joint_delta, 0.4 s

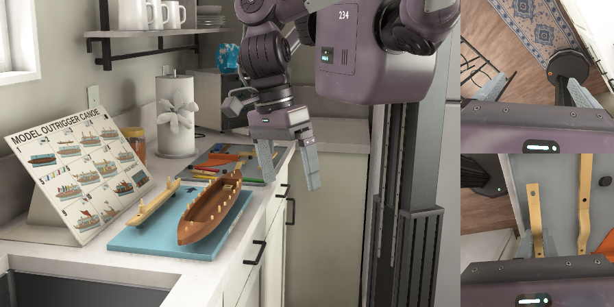R joints 70 127 -121 132 -44 -19 -149, 120 -430 52, 0 -1 -100, 79 -61 1, 16. L joints 131 50 -141 104 -80 23 144, 426 348 233, -18 12 -98, 19 -97 -16, 110. Torso joints 891. Base. Camera 803 1086 487, -33 -91 -25, -94 34 0

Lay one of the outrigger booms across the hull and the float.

R542395636548320522814484 L499497501496499503499500 T499 B500500500
